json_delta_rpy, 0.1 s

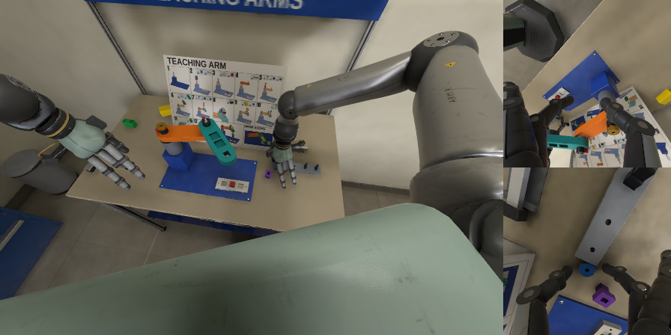R 476 -207 844, 0 -1 -100, -99 -17 0, 44, tips 0 -32 145, 23 103 129, 0 30 146, -23 103 129. L 473 270 1072, 10 -26 -96, 93 38 0, 40, tips 0 30 145, 23 -100 131, 0 -28 147, -23 -100 131. Base. Camera 121 -14 1487, 49 -11 -86, -22 -98 0

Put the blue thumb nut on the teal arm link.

{"right": {"position": {"x": 0.6, "y": 0.6, "z": -1.5}}}
